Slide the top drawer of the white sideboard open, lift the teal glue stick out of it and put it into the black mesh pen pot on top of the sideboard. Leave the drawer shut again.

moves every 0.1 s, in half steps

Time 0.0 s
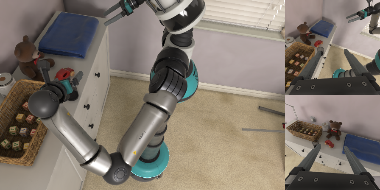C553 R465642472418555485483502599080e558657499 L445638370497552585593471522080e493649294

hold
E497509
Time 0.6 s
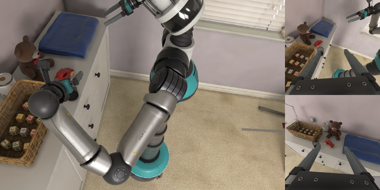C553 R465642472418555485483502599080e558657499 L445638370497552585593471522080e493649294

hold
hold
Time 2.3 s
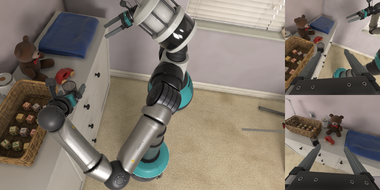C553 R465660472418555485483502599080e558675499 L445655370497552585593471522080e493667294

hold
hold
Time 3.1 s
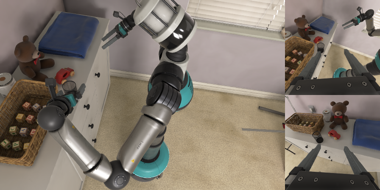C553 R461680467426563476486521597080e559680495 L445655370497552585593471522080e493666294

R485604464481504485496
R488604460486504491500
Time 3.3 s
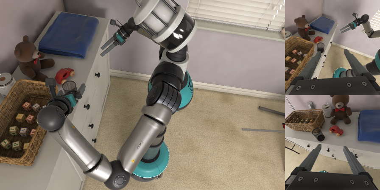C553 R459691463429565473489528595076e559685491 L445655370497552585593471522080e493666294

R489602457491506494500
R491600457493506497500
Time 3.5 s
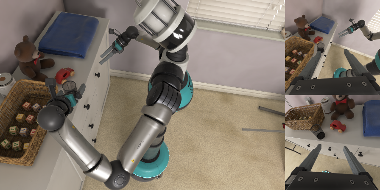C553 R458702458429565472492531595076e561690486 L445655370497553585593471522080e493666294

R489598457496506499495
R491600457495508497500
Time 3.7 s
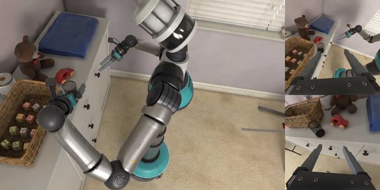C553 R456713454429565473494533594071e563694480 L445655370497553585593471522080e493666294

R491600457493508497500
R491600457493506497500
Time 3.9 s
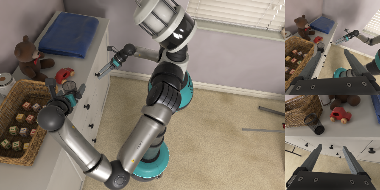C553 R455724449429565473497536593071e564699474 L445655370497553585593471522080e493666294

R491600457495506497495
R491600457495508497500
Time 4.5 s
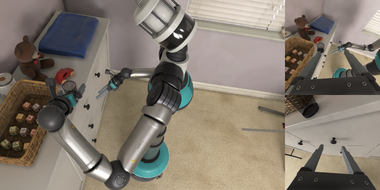C553 R452756435429565474505542591061e563706456 L445655370497553585593471522080e493666294

R492592459495506497500
R493574467496506499500
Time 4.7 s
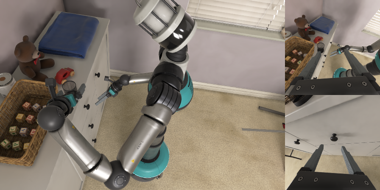C553 R451766431429566475508543590061e560708451 L445655370497552585593471522080e493666294

R495554476498504498500
R498528488
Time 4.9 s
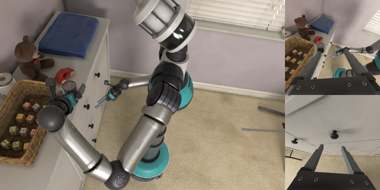C553 R451771429429566475509544590061e558709448 L445655370497553585593471522080e493666294

hold
hold
hold
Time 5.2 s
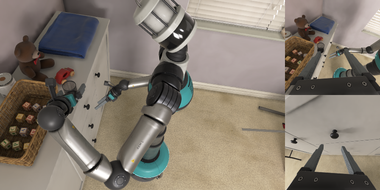C553 R451771429429566475509544590061e557709448 L445655370497552585593471522080e493666294

R474510501500500500496
R449520502500500500492
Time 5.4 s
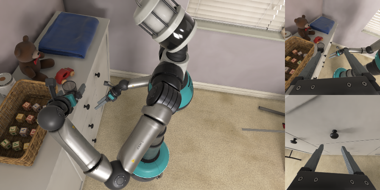C553 R449772429429566475509543590057e555709448 L445655370497552585593471522080e493666294

R437524502
R441524501500500500496
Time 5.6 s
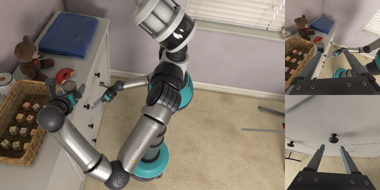C553 R442775429429566475509544590053e547709448 L445655370497552585593471522080e493666294

R451522498
R462520493
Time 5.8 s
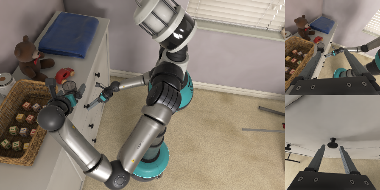C553 R436777429429565475509544590049e540708448 L445655370497552585593471522080e493666294

R478514494
hold
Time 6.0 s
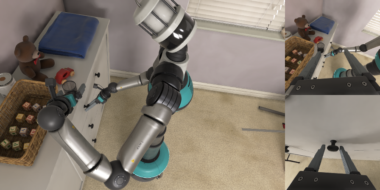C553 R433779428429566475509544589049e536708447 L445655370497552585593471522080e493666294

hold
R502500500500500500460
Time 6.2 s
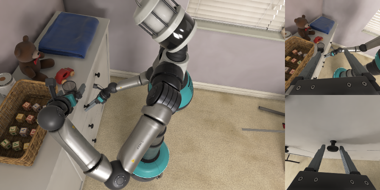C553 R433779429429566475509544590049e536708447 L445655370497552585593471522080e493666294

R500500500500500500460
R500500500500500500460
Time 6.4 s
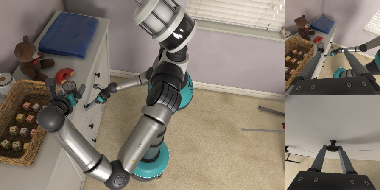C553 R434779429429566475509544590038e536708447 L445655370497552585593471522080e493666294

R500498500500500500490
R500498500500500500490
R500498500500500500490
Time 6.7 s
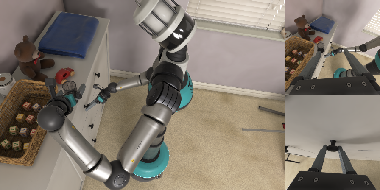C553 R434779429429566475509544590038e536708447 L445655370497552585593471522080e493666294

hold
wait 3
R524498497
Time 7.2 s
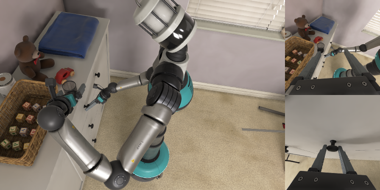C553 R434779429429566475509544590038e536708447 L445655370497552585593471522080e493666294

R548498495
R576498491
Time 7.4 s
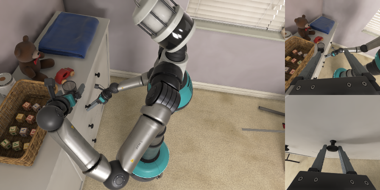C553 R437779428429566476509543590038e541709447 L444656370497552585593470522080e493666294

R592498490
R596498489
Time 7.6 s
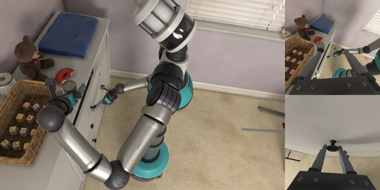C553 R447779427429566476509543590038e551709446 L445655370497552585593470522080e493666294

R590496490498500500500
R590496490
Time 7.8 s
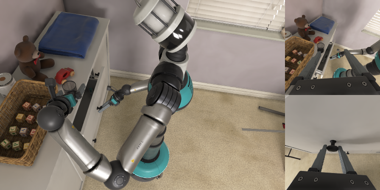C553 R457779426429566476509543590038e560709445 L445655370497552585593470522080e493666294

R594496492e582482510
R594496492e581478506
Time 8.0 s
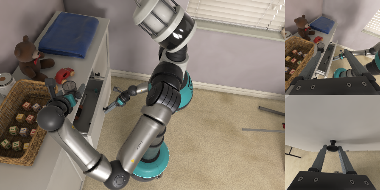C553 R467779425429566476509543590038e569707446 L445656370497552585593470522080e493666294

R592496492e577474499
R592496492e573468500
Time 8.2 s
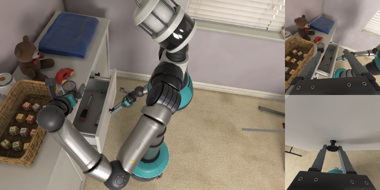C553 R477779424429566476509543590038e578704445 L445655370497552585593470522080e493667294

R594494492e569464501
R594494492e566462505
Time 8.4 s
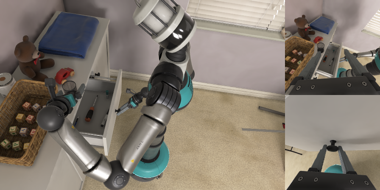C553 R487779423429566475509543590038e585700445 L445655370497552585593470522080e493666294

R588494493
R576494493
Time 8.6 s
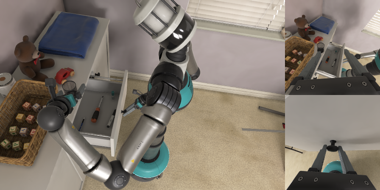C553 R497779422429566475509543590038e591696446 L445655370497552585593470522080e493666294

R562494496
R550494496
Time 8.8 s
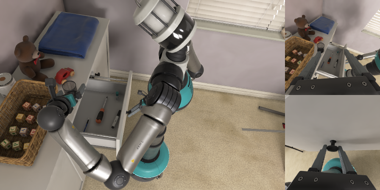C553 R504779421429566475509543590038e595693448 L445655370497552585593470522080e493666294

R540492498
R534492497
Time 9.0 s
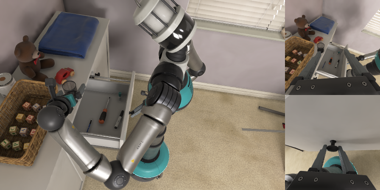C553 R508779421429566475509543590038e597692449 L445655370497552585593470522080e493666294

R530492498
R518492500
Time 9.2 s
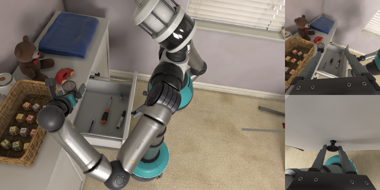C553 R511779420429566475509543590038e598690450 L445655370497552585593470522080e493666294

R508492500
hold
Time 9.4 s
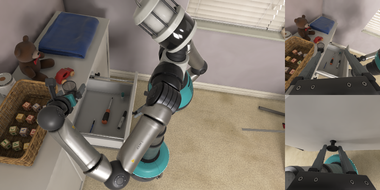C553 R513779420429566475509543590038e599690450 L445655370497552585593471522080e493666294

hold
R500492502498500500511
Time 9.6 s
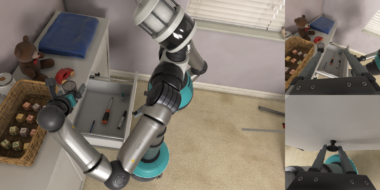C553 R512779420429566475509543590039e599690450 L445655370497552585593471522080e493666294

hold
hold
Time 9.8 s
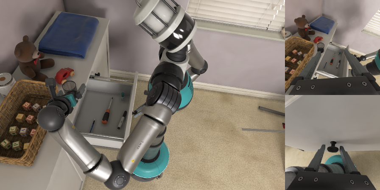C553 R512778421429566475509544589049e599689450 L445655370497552585593471522080e493666294

R502504500
R515496501500500500505
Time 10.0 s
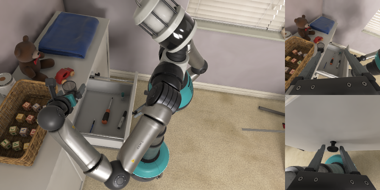C553 R512778421429565475509544589053e599689451 L445655370497552585593471522080e493666294

R538478505
R549460511499496494500
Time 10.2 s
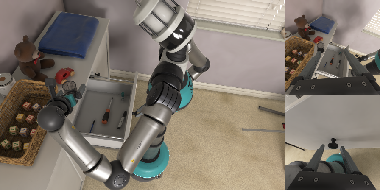C553 R518775421429566475509544589054e602687452 L445655370497552585593471522080e493666294

R539442521497488486500
R522434526496480478500e528448539
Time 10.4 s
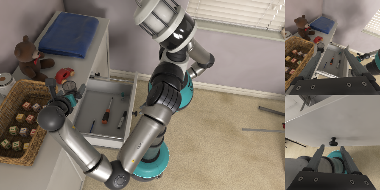C553 R521768424435570470507545589054e606681454 L445655370497552585593471522080e493666294

R507434527495476474500e510460551
R499436527495474474500
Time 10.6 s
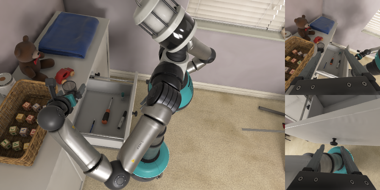C553 R522761426445575463503546589054e608676459 L445655370497552585593470522080e493666294

R499436527495476474500
R499434527495476473500
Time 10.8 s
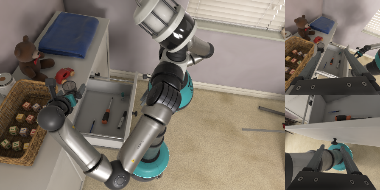C553 R522754429456579457499547588054e606673467 L445655370497552585593471522080e494666294

R499434527495474473500
R499434527495474473500
